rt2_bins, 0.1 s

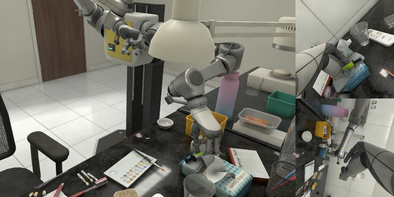R 352 343 311, 70 54 -47, -58 81 8, 6, tips 17 35 122, 18 67 124, 7 47 81, -11 43 72. L 433 741 78, 0 0 -100, -26 -97 0, 16, tips 16 -35 134, 26 -67 135, 7 -67 135, -11 -43 71. Camera 1023 999 534, -70 -59 -41, -66 75 5

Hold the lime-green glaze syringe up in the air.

0 128 128 128 128 128 128 241 128 128 128 128 128 128 128 128 128 128 128 128 128 128 128 128 128 128 255 128 130 128 128 128 128 128 128 128 128 128 128
